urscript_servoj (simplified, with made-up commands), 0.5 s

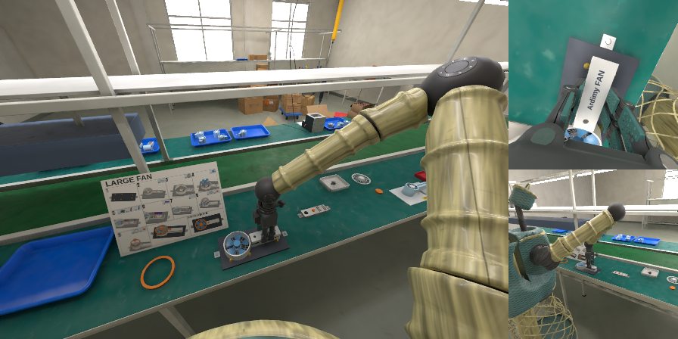R joints 128 34 39 132 -83 -50 -16, 531 -133 54, 0 0 -100, -99 -13 0, 37. Torso joints 543. Head -10 36. Camera 137 -16 658, 80 -14 -58, -18 -98 0
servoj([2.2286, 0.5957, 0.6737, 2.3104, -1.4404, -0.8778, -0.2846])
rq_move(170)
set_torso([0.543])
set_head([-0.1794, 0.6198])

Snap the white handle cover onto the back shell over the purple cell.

servoj([2.2129, 0.5832, 0.6653, 2.3066, -1.4619, -0.8622, -0.2682])
rq_move(189)
set_head([-0.1772, 0.6198])
